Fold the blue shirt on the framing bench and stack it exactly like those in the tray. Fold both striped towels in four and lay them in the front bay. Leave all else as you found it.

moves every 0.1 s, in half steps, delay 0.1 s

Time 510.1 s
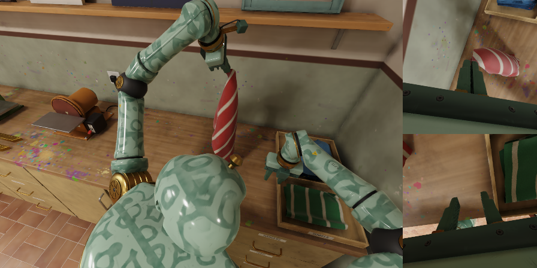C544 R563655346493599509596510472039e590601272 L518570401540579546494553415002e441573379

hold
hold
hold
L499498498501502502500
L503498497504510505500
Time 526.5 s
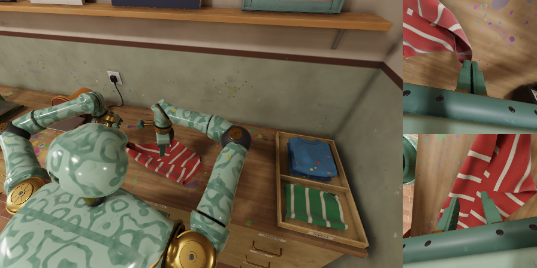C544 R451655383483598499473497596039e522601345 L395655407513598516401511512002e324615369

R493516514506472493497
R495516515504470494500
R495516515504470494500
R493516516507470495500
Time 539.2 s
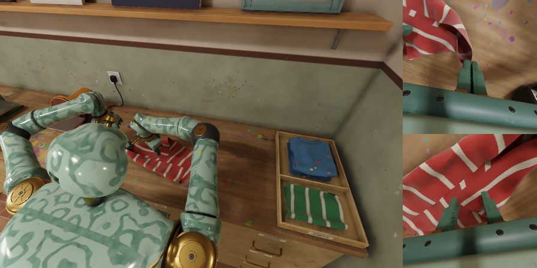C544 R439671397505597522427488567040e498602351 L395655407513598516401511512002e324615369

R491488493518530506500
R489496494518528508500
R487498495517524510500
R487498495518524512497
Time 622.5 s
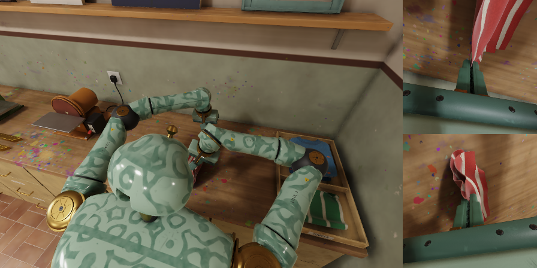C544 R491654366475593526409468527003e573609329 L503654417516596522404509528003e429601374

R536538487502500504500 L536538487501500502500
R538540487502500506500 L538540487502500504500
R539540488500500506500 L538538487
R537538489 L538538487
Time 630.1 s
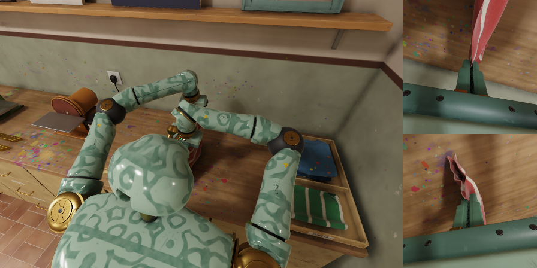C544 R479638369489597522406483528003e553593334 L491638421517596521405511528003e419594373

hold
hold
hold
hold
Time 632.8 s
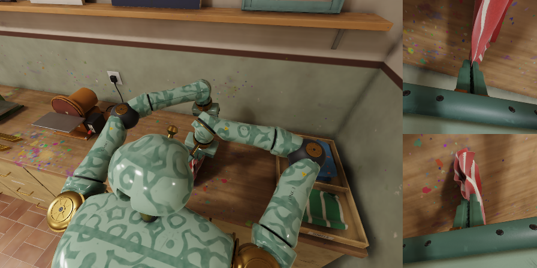C544 R492646366485596523406479528003e568600330 L504646417517596522405511528003e430598373

hold
hold
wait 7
R484498504501500497500 L484498502e486492503
R471498508500500496500 L471498508e472490501
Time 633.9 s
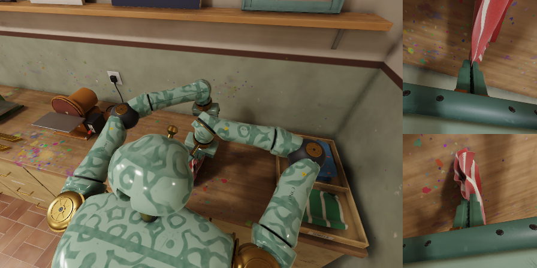C544 R492646366485596523406479528003e568600330 L504646417517596522405511528003e430598373

R461498510e462496522 L461498510
R464500508498500496500e465500521 L464500508
R486510503 L484508504
R507518497501500502500 L506518498
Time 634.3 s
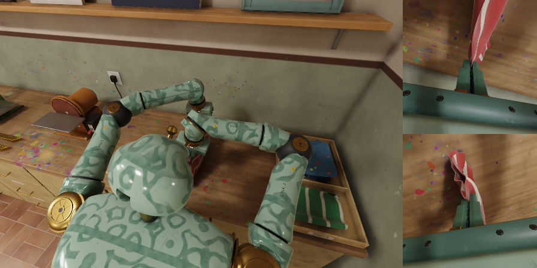C544 R485646368488597522406482528003e560599334 L497646419518596522405511528003e423597374

R518524492502500506500 L518524492
R520526492502500506500 L520526492
R522530491502498506500 L523528493502500499500
R525532492502500506500 L527532491
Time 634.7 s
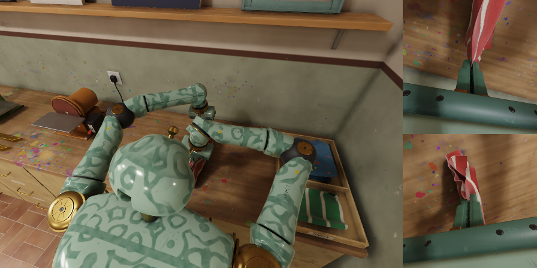C544 R488651367485596523406479528003e564602333 L500651418517596522405511528003e425599374

R529532490500500506500 L530534490502500499500
R529532490500500506500 L530534490502500499500
R529532490501500508500 L527532491504500498500
R529532490503500507500 L528532489504500498500
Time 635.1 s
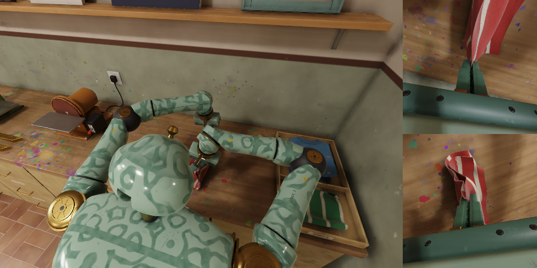C544 R493657365481595524407475527003e572609330 L505657417518596523405511528003e430603375

R529532490502500506500 L528532489
R530534488502500506500 L529532490502500499500e527510493
R530534490503500507500 L529532490e532512493
R529532490501500508500 L530530490503500501500
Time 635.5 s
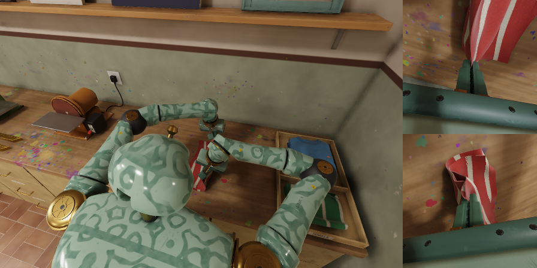C544 R500665363476594526409469526003e580615324 L512665415518595525405511528003e435606374

R529532490501500508500 L530534490
R529532490502500506500 L529534490501500502500
R530534490502500506500 L529532490501500502500
R530534490503500507500 L530532490
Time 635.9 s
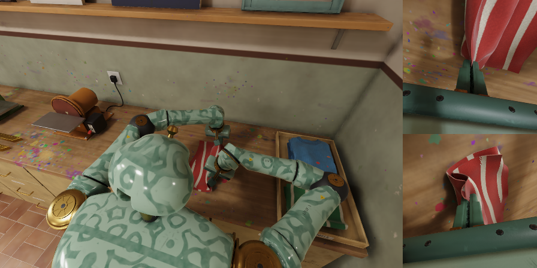C544 R506672362471592527410464526003e587622318 L518672413517595525404509528003e442610372

R530532490503500507500 L530532490501500502500
R529530490503500507500 L529530490502500504500
R517518495 L517518493
L505506496502500499500
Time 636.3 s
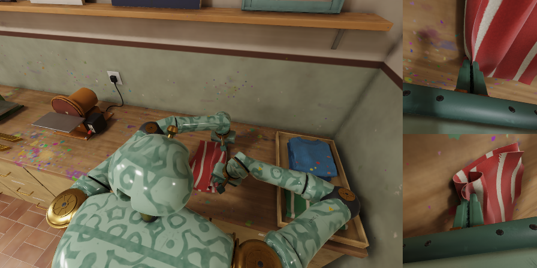C544 R513679360467590529412459525003e593627309 L524679411515596525404507528003e450616369

R497500499
hold
L502498499
hold
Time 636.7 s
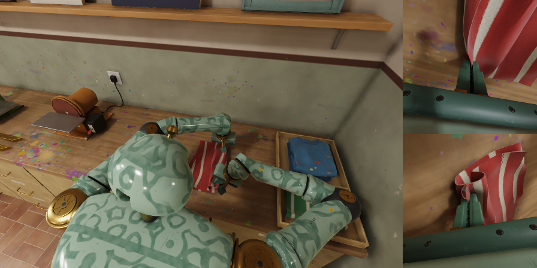C544 R513680360467590529412459525003e593628308 L524679411515595526404508528003e450616369

hold
R506498498501498502500 L502500499
R514500497502498504500 L506502498501500502500
R517502495500498506500 L509502496
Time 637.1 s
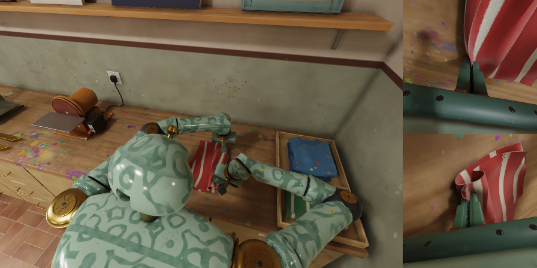C544 R513680360466589529412459524003e594628307 L525679411515595526404508528003e450617369

R517502495500496506500 L508502494
R516500496502496504500 L507502497
R516500496502496504500 L507502497
R516500496502496506500 L507502497501500502500
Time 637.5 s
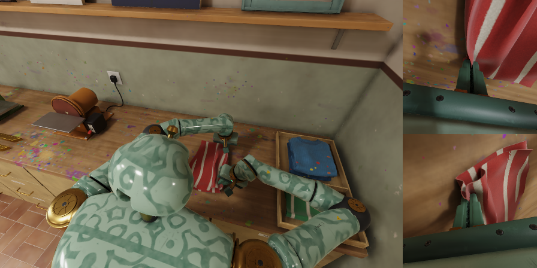C544 R517680359462588528413456522003e596629302 L527680410514595526404507528003e453618367

R517502495 L507500497
R510502498501498502500
R504500498
hold
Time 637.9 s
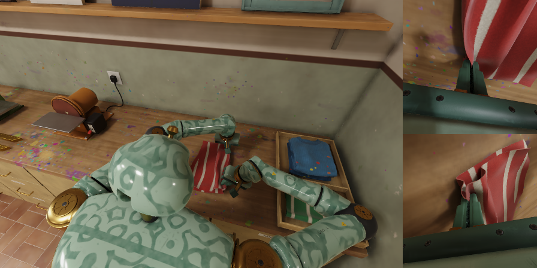C544 R520681358459587528414453520003e598630298 L528680410513595527404506528003e455619366

L499500498
hold
hold
R503498497498500490510 L504500498500500500510
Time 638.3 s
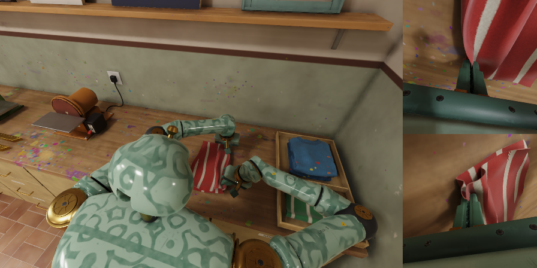C544 R520680358459587528414453520003e598630298 L528680410513595527404506528003e455619366

R509498496496500480522 L509500496500500500521
R511496495495500476500 L515502494
R511496495494500474512 L514500497500500500512
R511496495494500474500 L515502494
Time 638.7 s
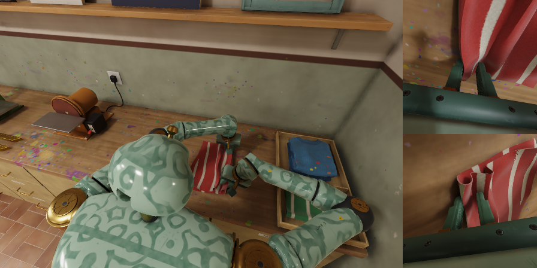C544 R522680358471592525409465521036e597627301 L530681409513596526404506528035e457620364

R511496495494500474500 L513502495
R513498495495500478500 L513500495499500498500
R514500497495500483500 L514498497498500496500
R513502495497500486500 L513498495500500496500
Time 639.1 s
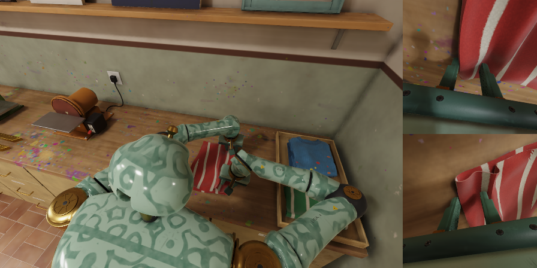C544 R524680357487597522404482522037e594622308 L533681409514596526404506528036e461622362

R509500496497500486504 L511496495500500496503
R489488500497500488500 L494482496499500498500
R467472505499500492505 L478468494498500501504
R456462507500500494500 L465458495497500503500e462456524
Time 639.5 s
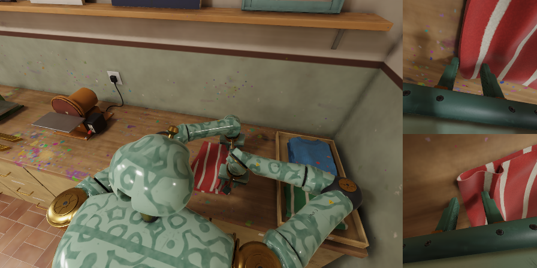C544 R525679357495598520403490523041e591619312 L534680408516595526404508528039e461621362

R454460508498500494505 L465458493e463456522
R456462507498500494500 L466458492498500505500e469460515
R458464509498500494500 L469462493498500505500
R474476504 L479474496
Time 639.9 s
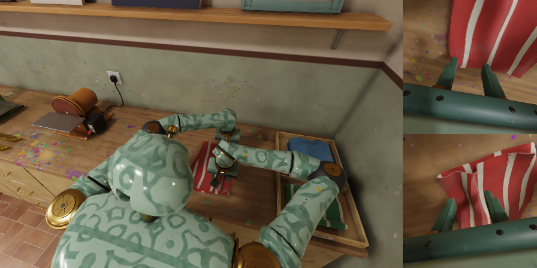C544 R515671358500598518403495523051e583613321 L527670406513596524404506528042e453612366

L492488497498502501503
L499498498
hold
hold
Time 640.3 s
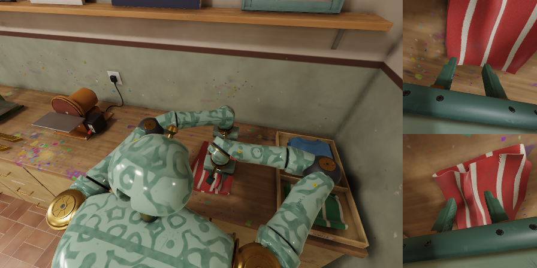C544 R513669359500598518403496523051e579610323 L525668406513596523404506529045e451610367

hold
hold
R498502501499500498504 L482494503496488495500
R495504504497500499508 L464488506492476492504
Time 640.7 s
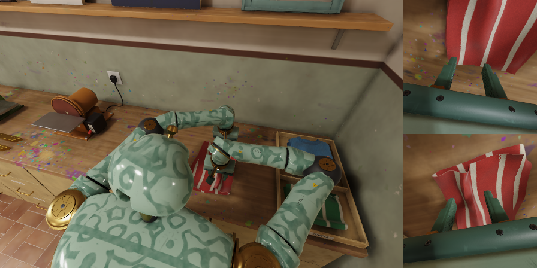C544 R513669359500598518403496523051e580610323 L525668406513596523404506528045e451610367

R493504505497500497500 L452484509491472489500
R495504504496500500504 L453484506489472489500
R497502503496502500500 L453484506489472489500
R497504503496502500504 L456484507489472489504
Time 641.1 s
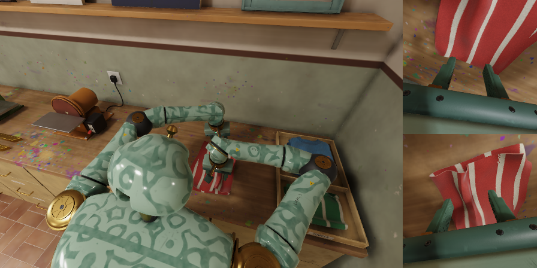C544 R512670360501599516403498523063e578610325 L516666408516597520401514510049e440606372

R494504502 L454484508489472489500e444480512
R495504504497500499504 L454484508489472489500e445480509
R495502504495500498500 L456482507489474489500e447480507
R497504503 L456486507490474491503
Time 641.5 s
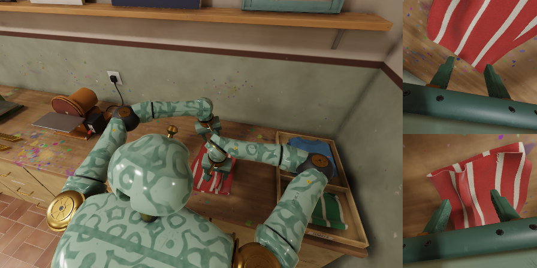C544 R511671361502599512403499524071e576611326 L506662409521597516404523486053e429602375

R497506503 L457490505488470492500
R496510502500502500503 L460494502485468491500
R496510502 L460496503485466491500
R496510502500500500500 L460498503486466493504
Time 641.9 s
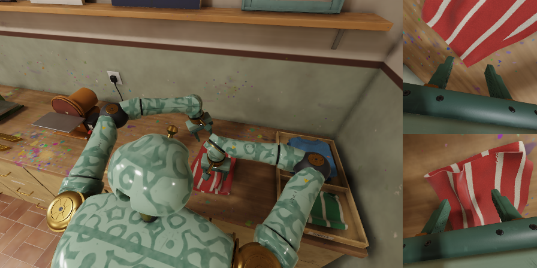C544 R510672362503599511403500525074e575611328 L497661411524596512411527464056e419600376

R498512501 L461496501484466493500
R498512501500500500503 L461496501484466492500
R498512501 L460496503485466491500
R496510502e501504502 L460498503485468491504e462490496
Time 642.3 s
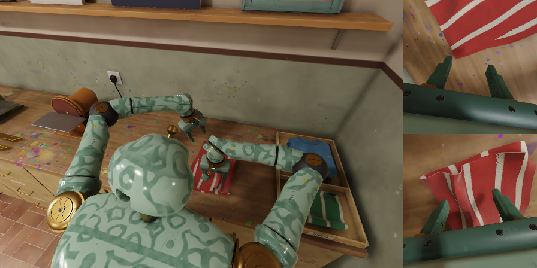C544 R510675362503599511403500525077e575613329 L489660411527596509425527440060e410599376

R498510501e499510503 L460496503484468493500e464490491
R499510503500500500504 L462496503484466493500
R499510503 L462498503485466491500
R496512502 L462498503486468493500
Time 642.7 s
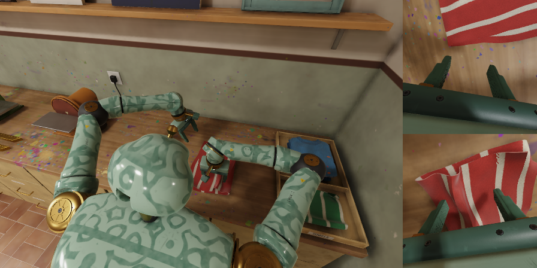C544 R510677363503599511403500525081e574615329 L481660412531595506443523421064e402597375

R497514499 L471496499488474496500
R499516498 L483496496489482500500
R502516499 L491498493491486499500
R500516500 L491500493491486499500
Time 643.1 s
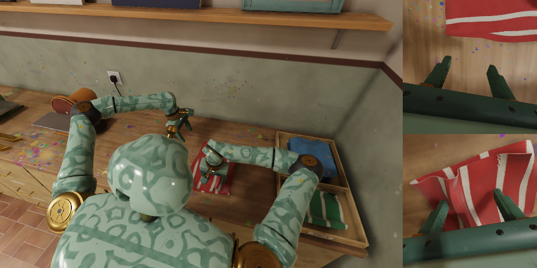C544 R509680363503599511403500525081e574616330 L476660412533594503458518411064e396597374

R499516498 L489500494492486501500
R499516498 L489500494492488501500
L494498496496492500500
hold
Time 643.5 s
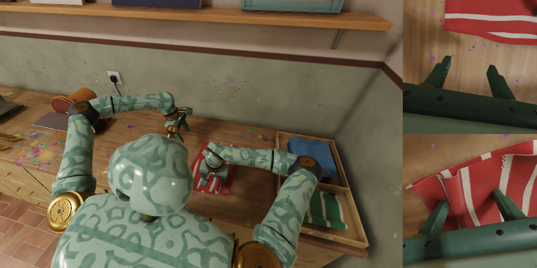C544 R509683363503599511403500525080e574618330 L474660411533594501467513407064e395596374

hold
hold
R497504499501500502504
R496504500501500502508
R494504500
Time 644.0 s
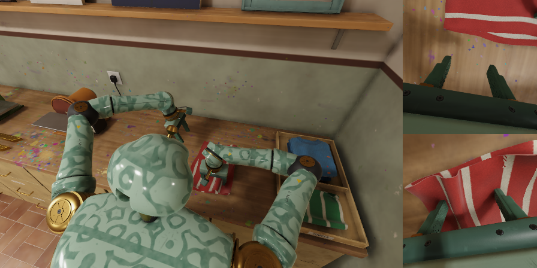C544 R509683363503599511403500525084e573618330 L474660411533594501467513406064e394596374

R494504500500500500505
R494504500
R494504500501500502504
R494504500
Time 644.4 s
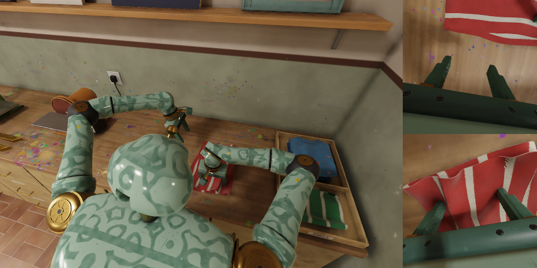C544 R508684363504599510403501525093e572618331 L474660411533594501467513406064e394596374

R494504500501500502504
R494504500 L499500498
R494504502501500502505
R494504502
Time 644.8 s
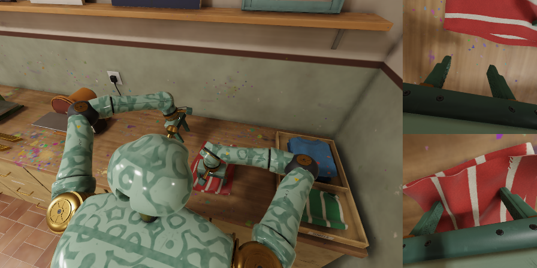C544 R507683364503599511403501525102e572618332 L474660411533594501467513406064e394596374

R494502500501498502497 L500498500
R496494500
R497484499501500502500
R500476500
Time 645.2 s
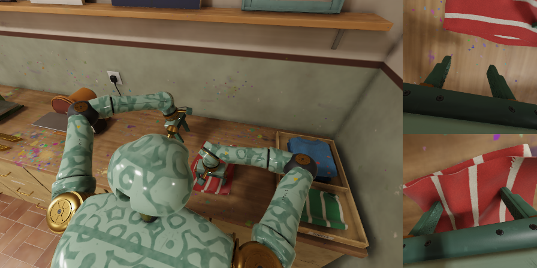C544 R506683364503599511403501525104e571618332 L474660411533594501467513406064e394596374

R500474500500502500497
R506474498499510503500
R514472497500520504497
R518470497500526506500
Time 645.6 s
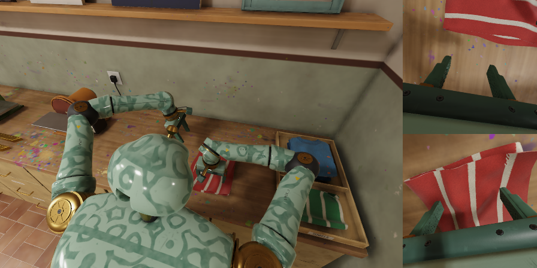C544 R507678364503599510404500527101e572615331 L474660411533594501467513406064e394596373

R518470497500526506496
R517470495500526506500
R517472495499526507496
R517472495499526507500
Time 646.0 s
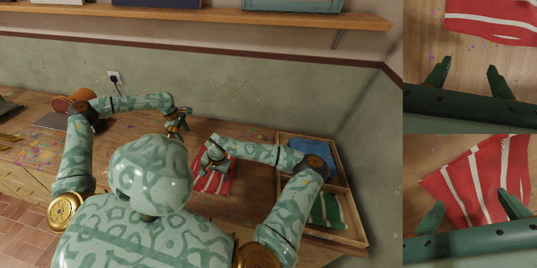C544 R510672363500599511411495545094e576614328 L474660411533594501467513406064e394596374

R516472498500526504500
R510482498501516502500
R504492498
hold
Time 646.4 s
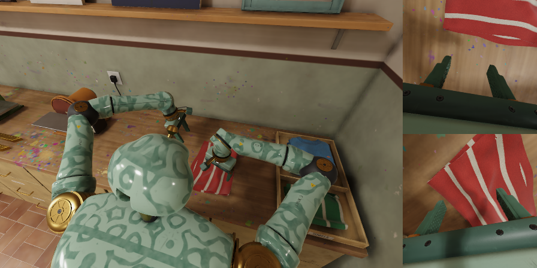C544 R514667363498599511420492559090e579613325 L474660411533594501467513406064e394596374

hold
R512500508497514503497 L510506487499496503500
R524500516497528508492 L518512475497494503500
R530500520496536510500 L522516469495492504500
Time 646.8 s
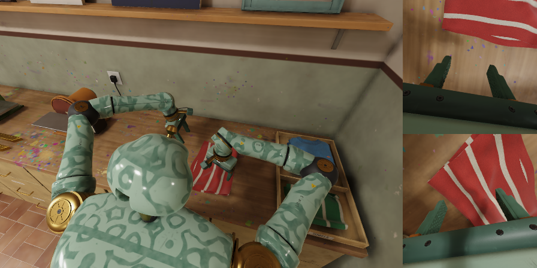C544 R515667364497599510424492564082e579613324 L475661409532595501469512406064e395596374

R530500520495536509496 L521516467494492502500
R528498521495536509500 L520516470494492502500
R528498521495536509497 L520516470494492502500
R530500520497536508500 L520516470495492504500
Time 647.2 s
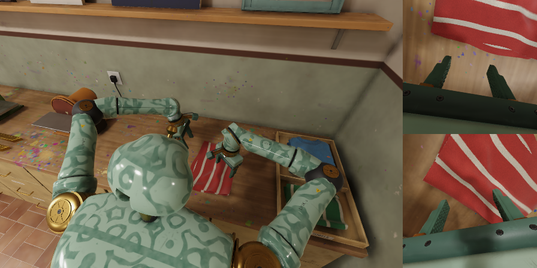C544 R520667368493599508441490580078e583616321 L479664404531595500473508404064e399595374

R530500520497536508495 L520516470495492504500
R528498521495534509500 L522516469494492502500
R526500522495534509500 L520516470496492502500
R517508521495534504500 L518516475497496503500e519508505
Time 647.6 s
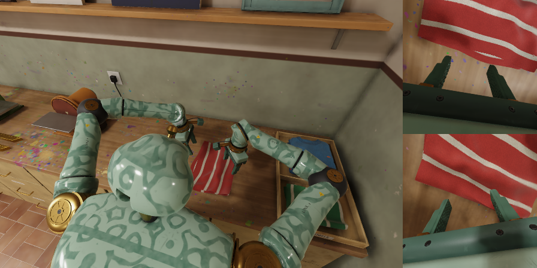C544 R527667373488599506467490594070e585618319 L484668397528596498480504402064e403594374

R508514518496534500500 L516516481
R501518519493534499500 L513516484498500501500
R501518519494534500496 L511518485499500503500
R503518518494532500500 L514516486497502503500
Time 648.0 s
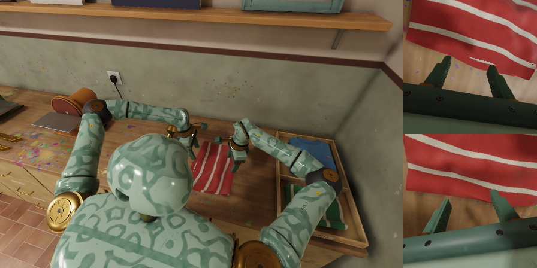C544 R529670377488599505491494599067e584620321 L487671393527596497481502402064e407596375

R503518518496532500500e492520512 L514516486
R501518519495532498500 L513516484499500503500
R501518517493530499500 L511516485499500503500
R502510510496520500500 L509508490
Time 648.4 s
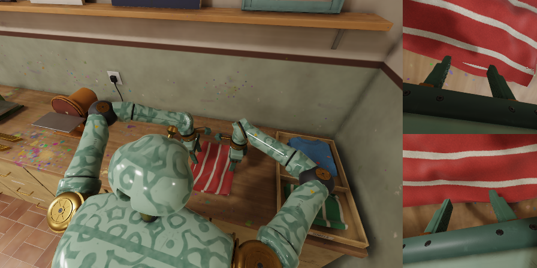C544 R530674381490599503514499599066e582623324 L490675390524597495480500402064e410597375

hold
hold
hold
R497506499 L500508500
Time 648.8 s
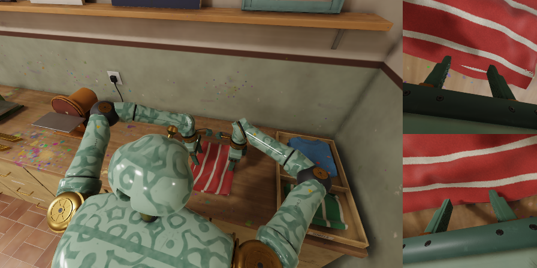C544 R530675382490599502520500598066e580624325 L491676390524597495480500402064e412598376

R497516499 L500516500
R497520499 L500520500
R497520499 L502520499
R496520500 L501520497e509502501
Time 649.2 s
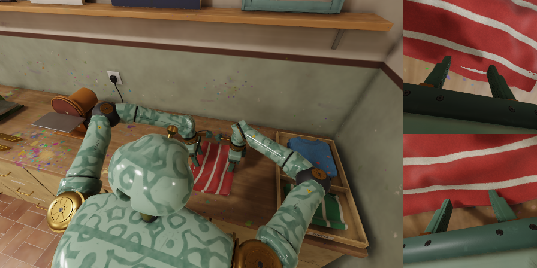C544 R529679382490599502520500598066e580626325 L491679390524597495480500402064e412599376

R496520500 L501520497e507506501
R497520499 L500518500e503510503
R497516499502500499497 L500516500e503510503
R497512497 L499512498
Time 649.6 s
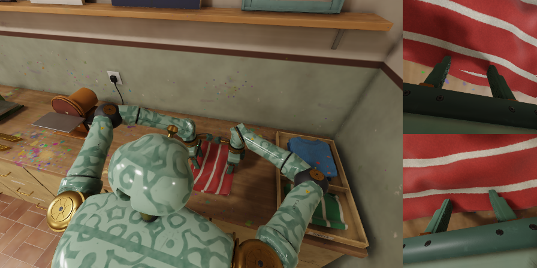C544 R529682382490599502520500598066e580628325 L492683390524597495480500402064e414601377

hold
L499502498
hold
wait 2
R500504500501500502494 L500502500498500501490
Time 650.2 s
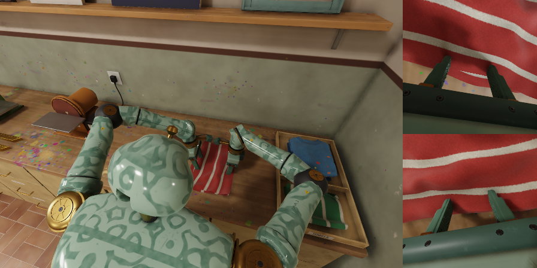C544 R529683382490600502520500598063e580629325 L491684390524597495480500402064e414602377

L500502500498500501490
L501502497500500500503
hold
R500504500500500500492 L499502498500500500491
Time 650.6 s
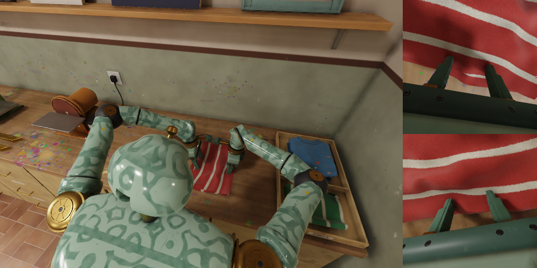C544 R528683382490599502520500598057e580629325 L492684389524597495480500402058e414602377

L500502500
hold
hold
R500504500502500499494 L500502500500500500495
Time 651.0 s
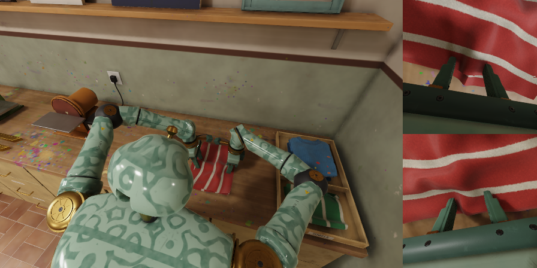C544 R528683382490599502520500598049e580629325 L492684390524597495480500402049e414602377

hold
hold
hold
R500504500500500500494 L499502498498500501493
hold
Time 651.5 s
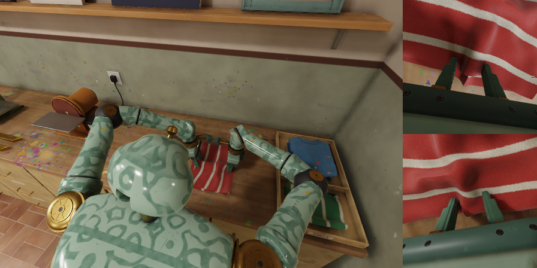C544 R528683382490599503520499598043e580629325 L492684390524597495480500402044e414602377

hold
hold
R500504500501500502493 L500502500500500500494
hold
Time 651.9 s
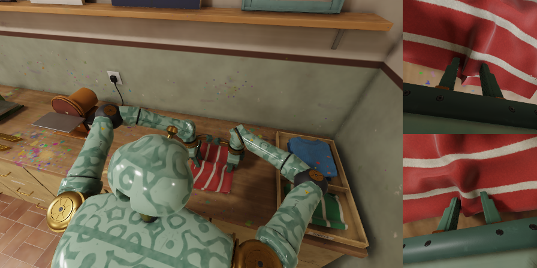C544 R528683382490599502520500598031e580629325 L492684390524597495480500402031e414602377

hold
hold
R500504500500500500493 L499502498500500500493
hold
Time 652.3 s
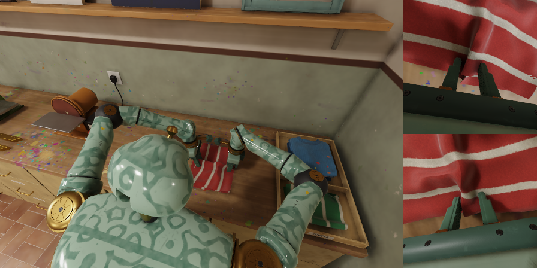C544 R528683382490599502520500598024e580629325 L492684390524597495480500402024e414602377

hold
L500502500
R500504500500500500494 L500502500500500500494
hold
hold
